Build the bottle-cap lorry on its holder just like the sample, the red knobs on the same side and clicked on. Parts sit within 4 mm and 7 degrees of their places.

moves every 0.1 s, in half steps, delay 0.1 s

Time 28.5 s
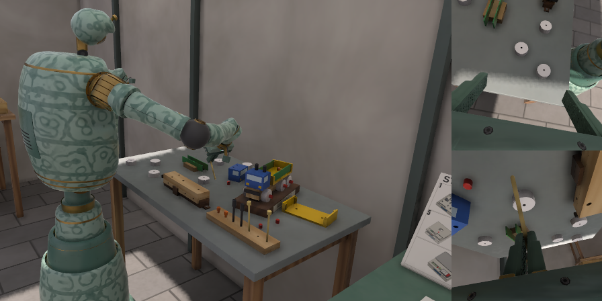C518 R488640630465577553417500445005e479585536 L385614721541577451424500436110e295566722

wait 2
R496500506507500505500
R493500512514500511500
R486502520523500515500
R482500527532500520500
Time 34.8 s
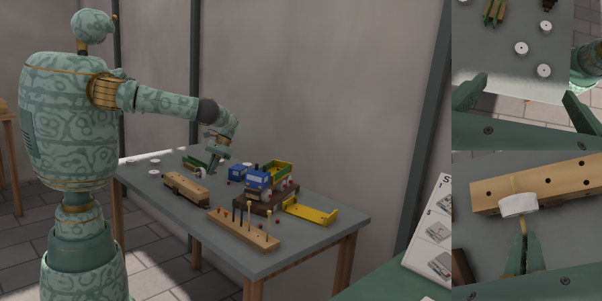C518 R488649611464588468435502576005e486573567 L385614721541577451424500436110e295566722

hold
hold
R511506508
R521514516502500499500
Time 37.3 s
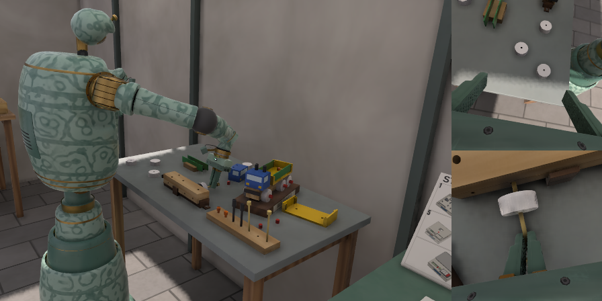C518 R492663613476595478436502577005e484580563 L385614721541577451424500436110e295566722

R489500492
R478500482
R471500477
R471502477
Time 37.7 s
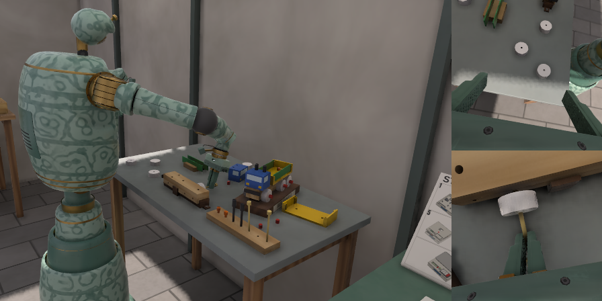C518 R489663611477595478436502577005e484580561 L385614721541577451424500436110e295566722

R474502479501500502500
R477502480
R485502487
R493502495500500500519
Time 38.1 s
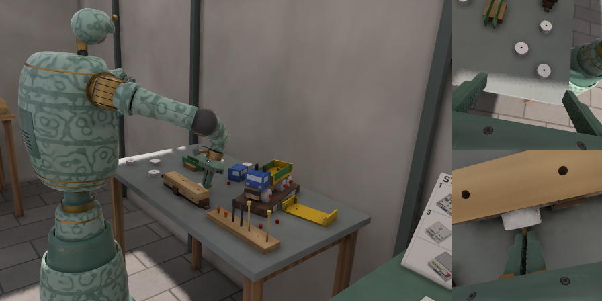C518 R484663607476595479436501577005e484579556 L385614721541577451424500436110e295566722

hold
hold
hold
R503500501
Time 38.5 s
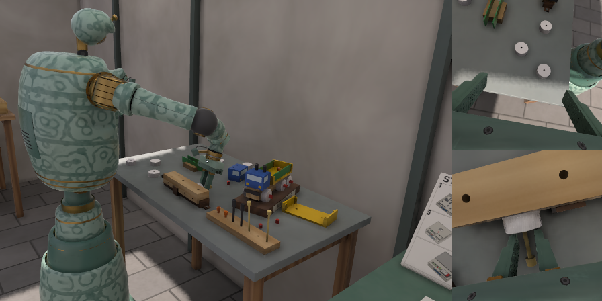C518 R483663607476595479436501577024e484579555 L385614721541577451424500436110e295566722

R511502508505500493500
R522504518514500482500
R533504526521500474500
R540502532523500471500
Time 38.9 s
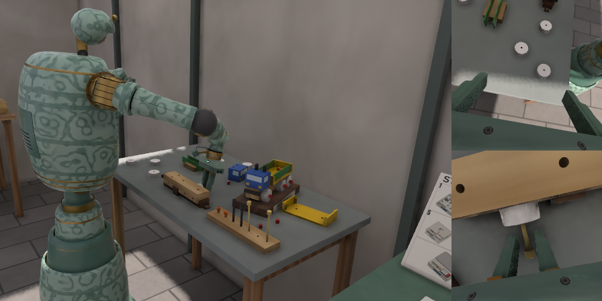C518 R486664609484597485436501577024e484579554 L385614721541577451424500436110e295566722

R536502527521500474500
R526502521517500480476
R514502511510500488500
hold
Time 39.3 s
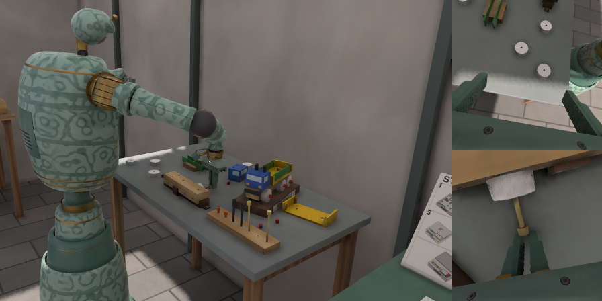C518 R493664614500600498436501577000e484580551 L385614721541577451424500436110e295566722

hold
hold
hold
R497502499
R489500492
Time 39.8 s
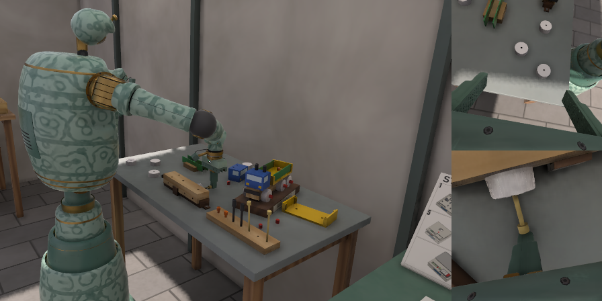C518 R493664615501600499436501577000e484580550 L385614721541577451424500436110e295566722

R481500485
R477500480
R477500480
R478500482
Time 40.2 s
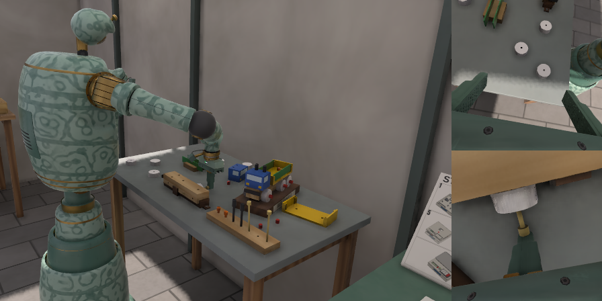C518 R489664612501600499436501577000e484580548 L385614721541577451424500436110e295566722

R481500485
R485502487
R488502490
R493502495
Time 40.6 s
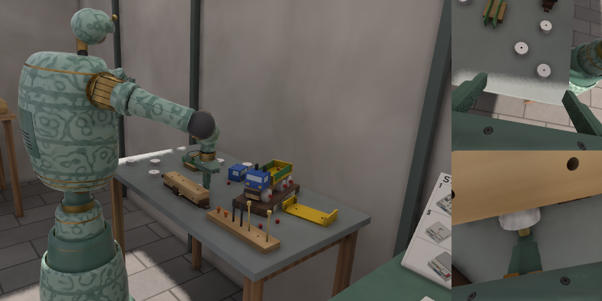C518 R486664609501600499436501577000e483579544 L385614721541577451424500436110e295566722

hold
hold
R504488503
R507470505
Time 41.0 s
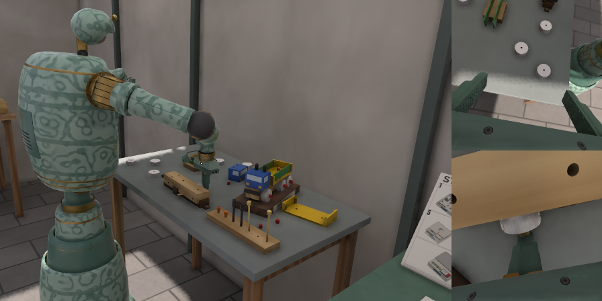C518 R485664608501600499436501577000e483579544 L385614721541577451424500436110e295566722

R508440507
R500422509502494499500
R480438523506474495500
R460470535511452490510e503492512
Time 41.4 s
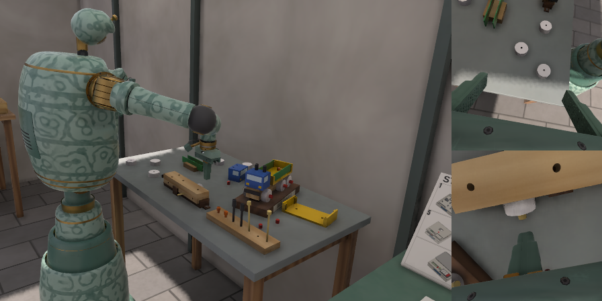C518 R486651610501600500434501575000e484574542 L385614721541577451424500436110e295566722

R451490542513440489506e503502516
R451496542513436491500e502508513
R451498540516436492509e499512507
R451498537517438494516
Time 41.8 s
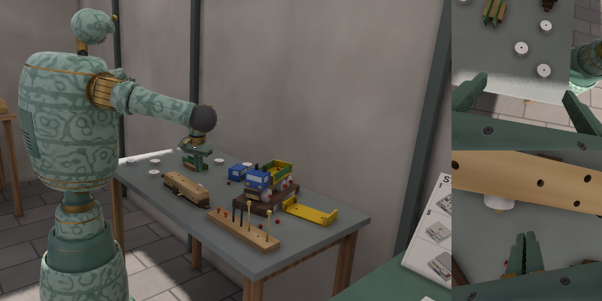C518 R476648619506599511408501540002e484574544 L385614721541577451424500436110e295566722

R453498536518438496500
R453498536518438500508
R453496536519438502500
R452496535519438502507
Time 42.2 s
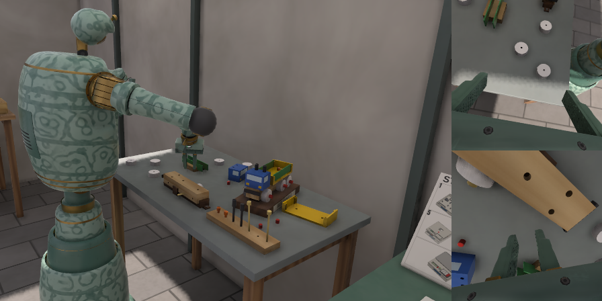C518 R466647627499597525400500496026e484577546 L385614721541577451424500436110e295566722

R452496535520436504500
R451498533517436507506
R451498531515438508500
R451498531516438510508
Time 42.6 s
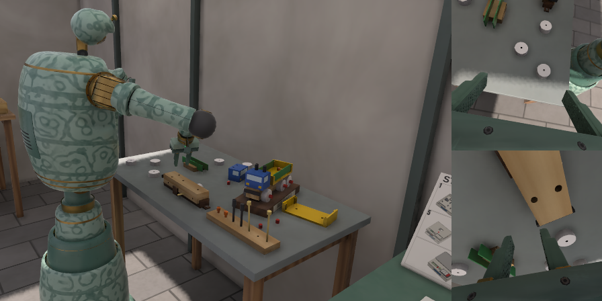C518 R456647634482593532412499452039e484579548 L385614721541577451424500436110e295566722

R450498529514438511500
R451500526513438514507
R451500526512438514500
R451500526510436515508
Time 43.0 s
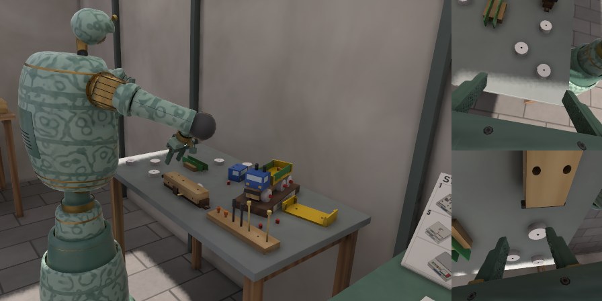C518 R446646640460587528441499419054e483583555 L385614721541577451424500436110e295566722

R448502526508436516500
R448506526508438516504
R448508526504438518500
R450510525502438517500
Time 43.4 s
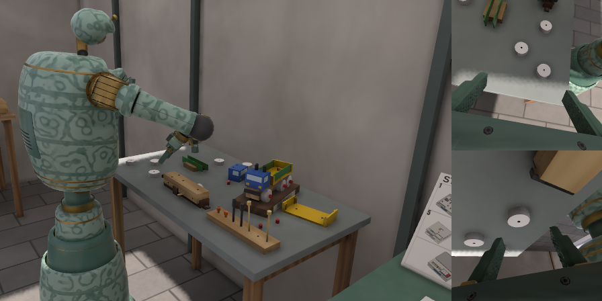C518 R435647645441580509484499401066e481588569 L385614721541577451424500436110e295566722

R450514525502442517500
R453518523500448513500
R464516518498462510500e464506576
R475512512498474505500
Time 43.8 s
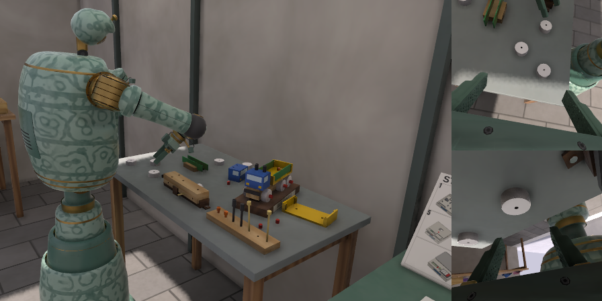C518 R426650650434573483524499403066e474592589 L385614721541577451424500436110e295566722

R489508505499488503500
R496504500
hold
hold
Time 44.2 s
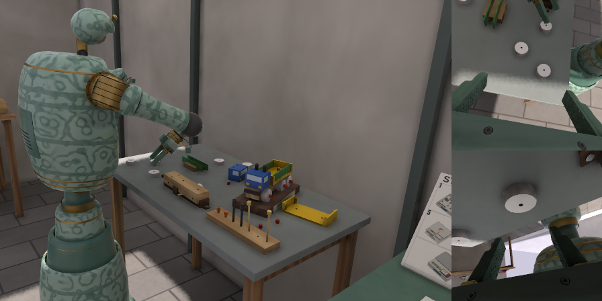C518 R423651651434571477532499405066e470592596 L385614721541577451424500436110e295566722

R500516500500500500500
R500532500
R499542498
R499544498
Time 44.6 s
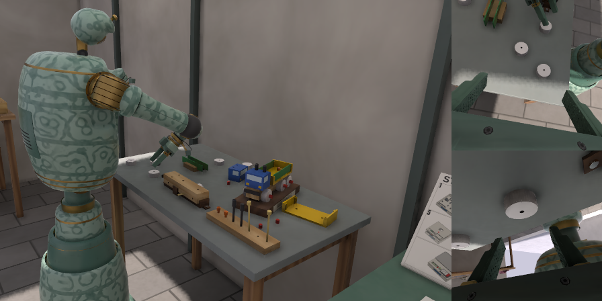C518 R423655651434571477532499405066e469594596 L385614721541577451424500436110e295566722

R499540498
R500534500
R500528500
R500522500
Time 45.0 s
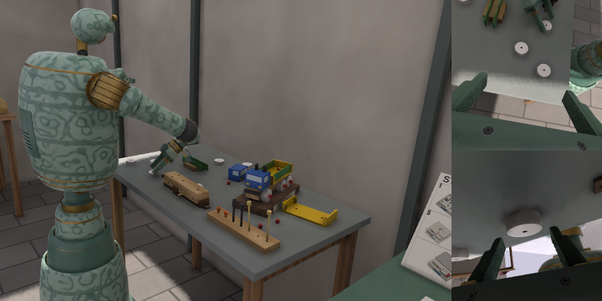C518 R423663651434571476532499405066e465598597 L385614721541577451424500436110e295566722

R500514500
hold
hold
R499500498500500500460
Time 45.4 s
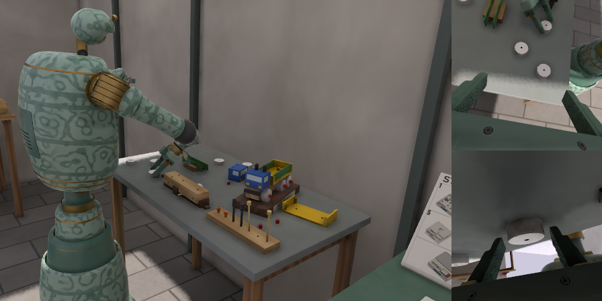C518 R423665651434571477532499405066e464600597 L385614721541577451424500436110e295566722

R499500498500500500460
R500502500500500500460
R502502499500500500490
R499502498500500500490
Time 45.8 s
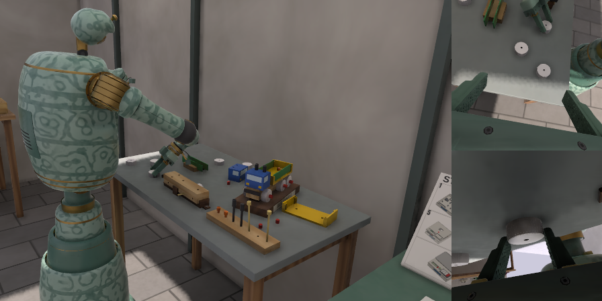C518 R423665651434571477532499405049e464600597 L385614721541577451424500436110e295566722

R499500498502500499490
hold
hold
R500502500
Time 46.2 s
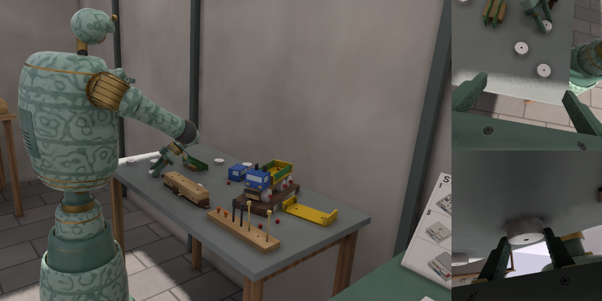C518 R423665651434571477532499405049e464600597 L385614721541577451424500436110e295566722

hold
hold
hold
R500486500
R500470500
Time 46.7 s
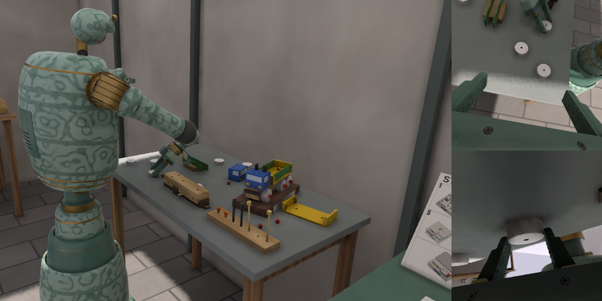C518 R423665651434571477532499405049e464600597 L385614721541577451424500436110e295566722

R500460500
R500456500
R500448500
R500444500e521464498
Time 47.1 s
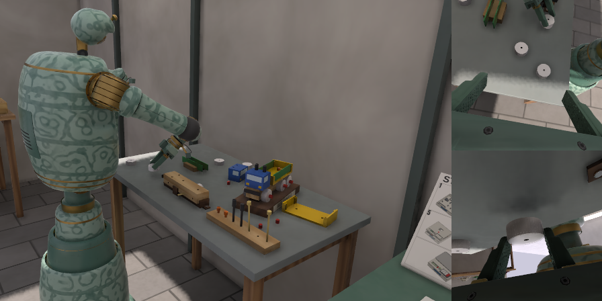C518 R424656651434572477532499405049e467596596 L385614721541577451424500436110e295566722

R499450498
R499464498
R500480500
hold
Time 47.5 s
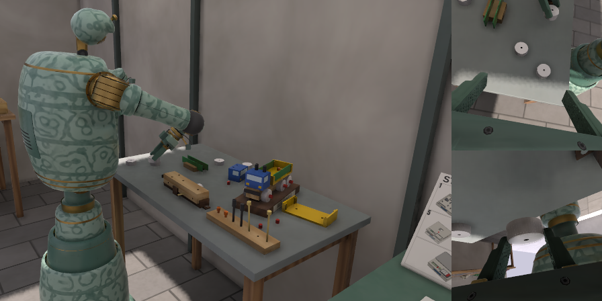C518 R423647651434572477532499405049e471590595 L385614721541577451424500436110e295566722

hold
hold
hold
B496499492
B491498477
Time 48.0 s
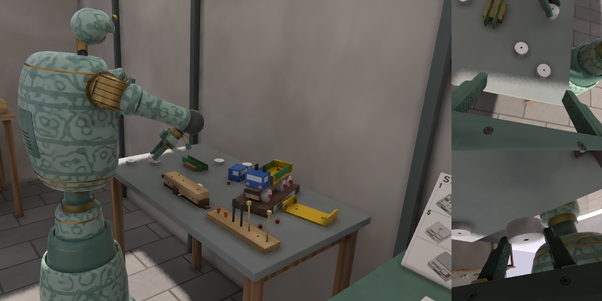C518 R424646652434571477532499405049e471590595 L385614721541577451423500436110e295566722

R498500496 B484497461
B478496447
B474495437
B472495430
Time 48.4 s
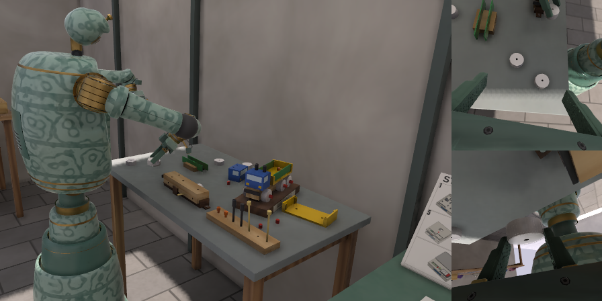C518 R425646637431571486520499402049e467590579 L395614711534577446416500446110e304566723

B471495428
B471495430
B474496437
B479496448
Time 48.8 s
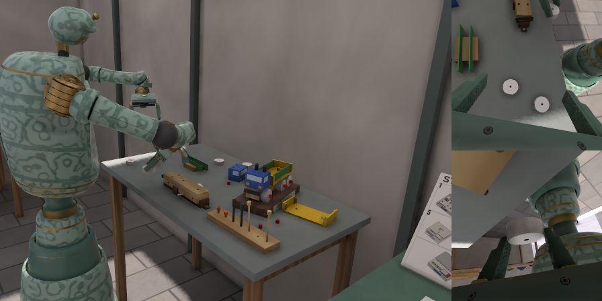C518 R424646614430571500500499400049e453590549 L409614692523577440407500464110e323566722

B485497462
B491498478
hold
hold
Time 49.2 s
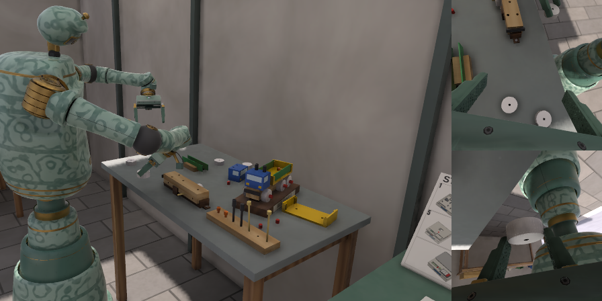C518 R421646604430571507490500401049e442590533 L414614683517577439404500473110e333566720

hold
hold
hold
R507504492500496491500 L511506486500498500500
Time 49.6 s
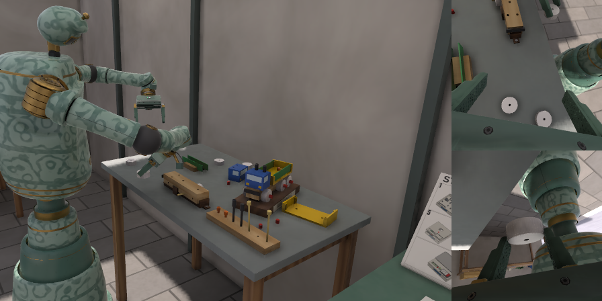C518 R421646604430571506490499400049e442590533 L414614683517577439404500473110e333566720

R516508483498490479500 L528514471503496501500
R528510475498482465500 L549522449505494502500
R533512468499476453500 L564528435505490502482
R539514465500474446500 L574534424507488501500
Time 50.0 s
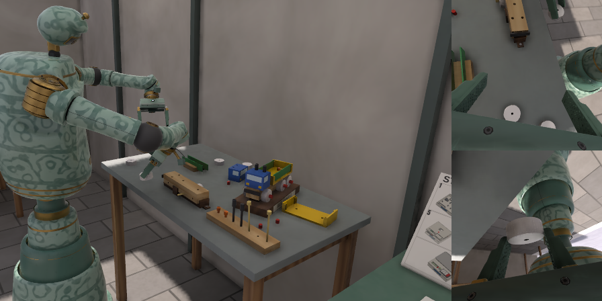C518 R426647600444583500499500400049e443587532 L422617676518579441405499470105e339569720

R540514467503472443500 L579536416507486501480
R542510468508472443500 L583536415510484502500
R541508471510472444500 L584536416510484502482
R540506473512472443500 L581536416510484502500
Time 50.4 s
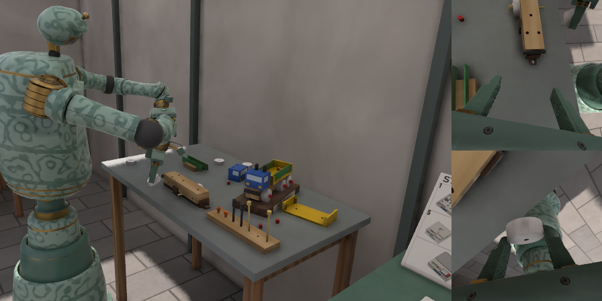C518 R434650594482598496520500402049e445583526 L438625660522582447408499460058e357577716

R541508475515470444500 L581536416508484503481
R540506476519470444500 L581538416508484503500e598518441
R540504476522472445500 L582536417508484503481
R538502477525472447500 L582536417510484502500
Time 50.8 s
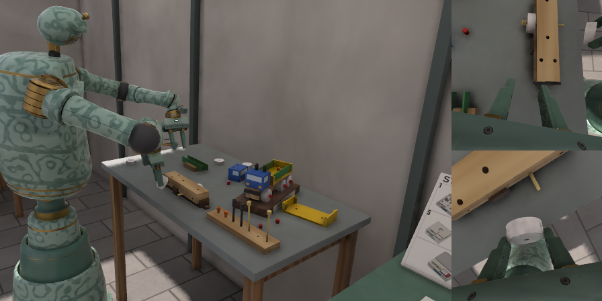C518 R443650589521597509540500408049e444584516 L456633643524586455413499451021e378583706

R539500479528472448500 L581536416510484502484
R537500480528474453500 L581536416508484503500
R532500480526476458500 L580536418508484503500
R522500482522480467500 L574534424506486504500
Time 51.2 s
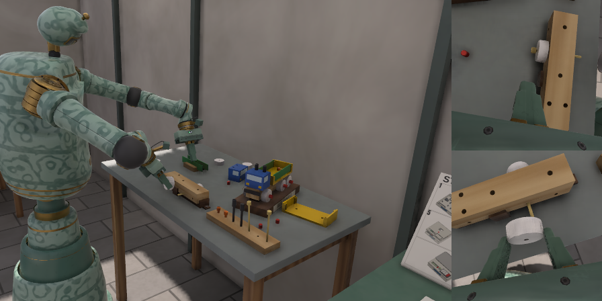C518 R450650585548581533557499418049e438589500 L473640626526589462419499442000e396586688

R516500488516486479500 L567530432506488504500
R508500494508494489500 L549522449
L532514466504494498500
L517508485
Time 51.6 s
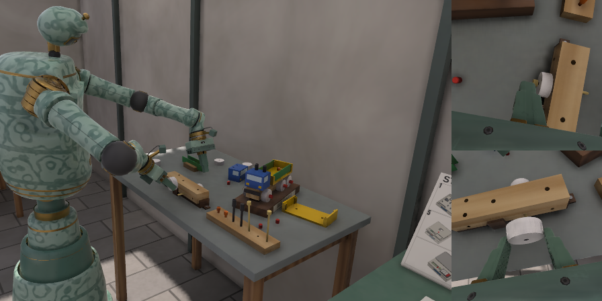C518 R453650582555571544564499423049e433590490 L485646613526591467423499437000e408587666

R500502500500500500500
L500500500500500500500
hold
hold
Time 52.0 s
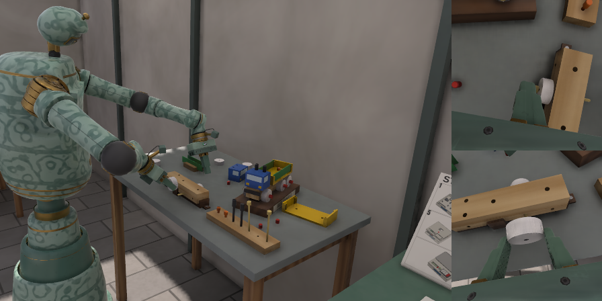C518 R453650582555571544564499423049e433590490 L487646612527591468424500436000e409586662

R500518500 L500516500
R501536502500502500500 L499532498
R500550504502504499500 L498550496
R500552504 L498558496
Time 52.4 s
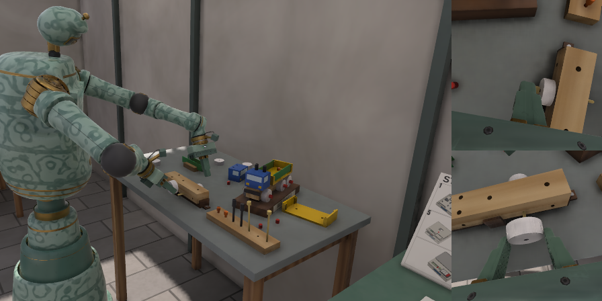C518 R454654583555571544563499422049e432592491 L487650611527591468423500436000e409588661

R502544504 L496554497
R504532503 L494544496
R501518502 L494534496
L494526496
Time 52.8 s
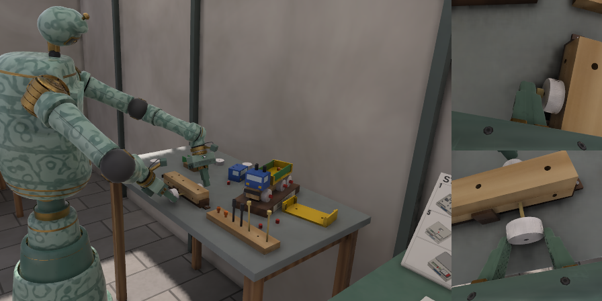C518 R454663583556570544562499422049e431597493 L486661611526591468424500436000e408593657

R500502500 L496514497
hold
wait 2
R501500502
R504500505e506494508 L496502497
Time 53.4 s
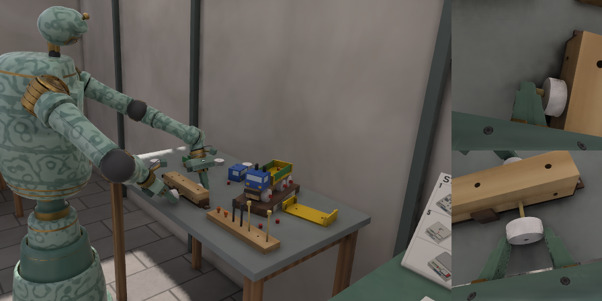C518 R454663584556570544562499422049e431597493 L485663610527591468424500436000e407594656

R508500507
R510500506
R507502505
R507500505
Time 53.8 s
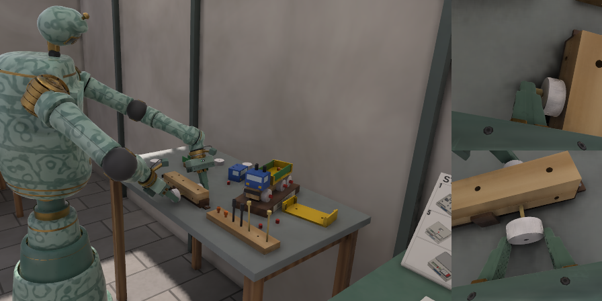C518 R456663585556570544562499422049e432596495 L485663610527591468424500436000e407594656

R505500506 L497500499
hold
hold
hold
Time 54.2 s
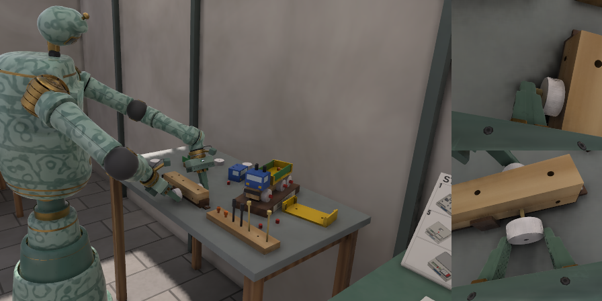C518 R457663586556570544562499422049e433596496 L485663610527591468424500436000e407594656

hold
hold
R499500498
L499502498
hold
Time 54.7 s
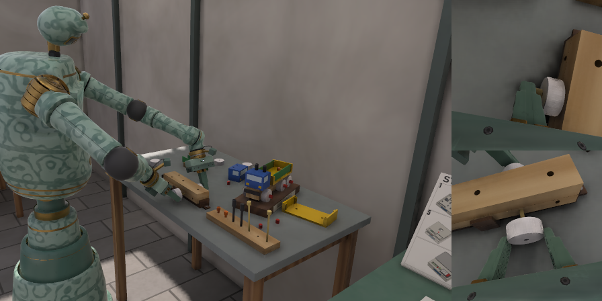C518 R457663585556570544562499422049e433596496 L485663610527591468424500436000e407594656

hold
R504500505
R511500508
R514502511
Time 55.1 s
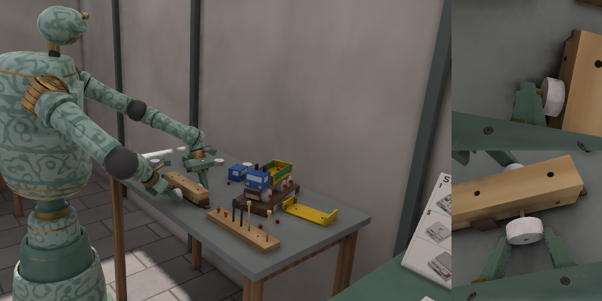C518 R458663586556571544562499422049e433596496 L485663610527591468424500436000e407594656

R514502511
R512502512
R510502511
R505502506
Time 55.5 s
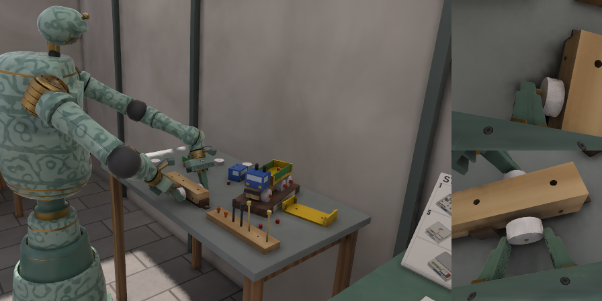C518 R461663588556570544562499422049e434596498 L485663610527591468424500436000e407594656

R501502502500502500511
hold
hold
hold
hold
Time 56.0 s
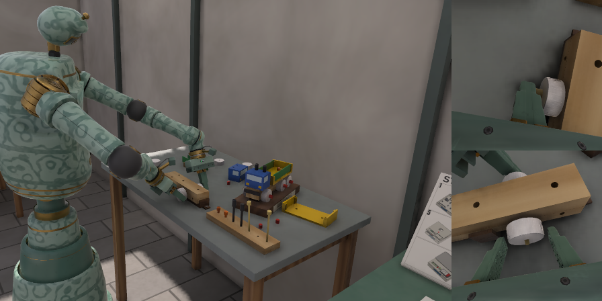C518 R461663589556570543562499421060e434596499 L485663610527591468424500436000e407594656

hold
R499500498 L502488504
R498496496 L505470506
R489482492 L505440506
R484466490 L498420510499502498500e507462546
R501448506500502500500 L469422537496506497500
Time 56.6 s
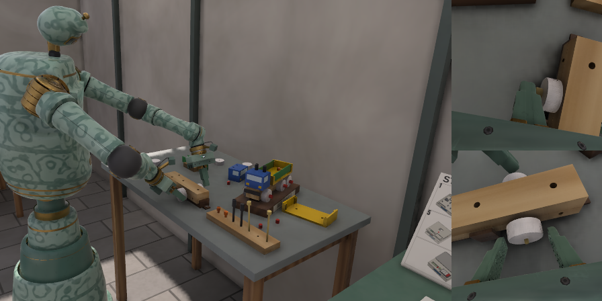C518 R460662588556570543562499421060e434595498 L486657611527591468424500436000e407592658

R527436531500502500492 L439440566495510498500
R555440562500502500500 L422454585494512496500
R575450579500504500488 L418460587492514497500
R585464587500504500500 L414462584492516497500
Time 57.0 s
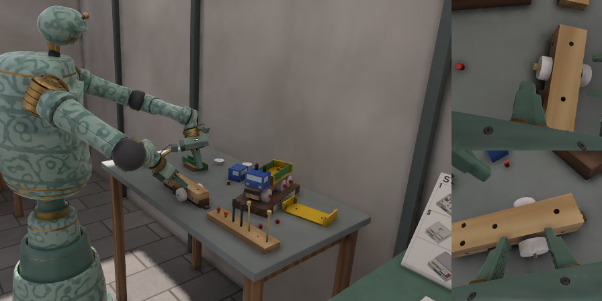C518 R465650594557570543561499421052e438590502 L476643622528589464420501440000e401587680

R585474587500504500491 L414462584492516497500
R587486591500504500500 L414462584491516495500
R587496591499504498496 L414462584489516496500
R582508585499504498500 L414462584490518498500
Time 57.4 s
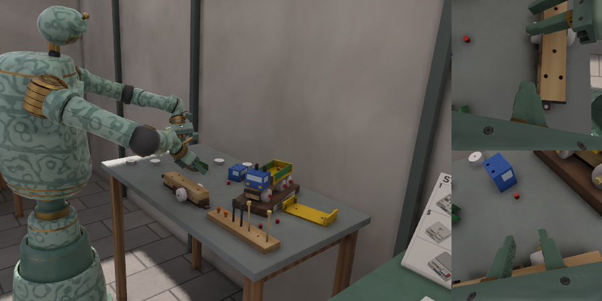C518 R483644612558571541558499419034e444586521 L458635639527586457414501448000e383585701

R572514574500504500500 L415462586490518498500
R553518554 L416462584490516498500
R535514534 L414462584490516498500
R517510516 L414460584492516497500
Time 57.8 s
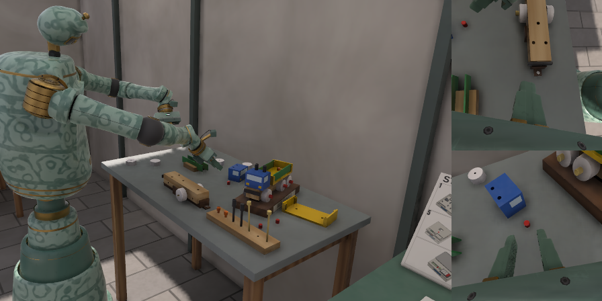C518 R499647628559571539556499417030e442585543 L441626657524582448409500458000e362579714

L414462584492516497500
L421464579491514500500
L428468571491512500500
L446476553495510498500
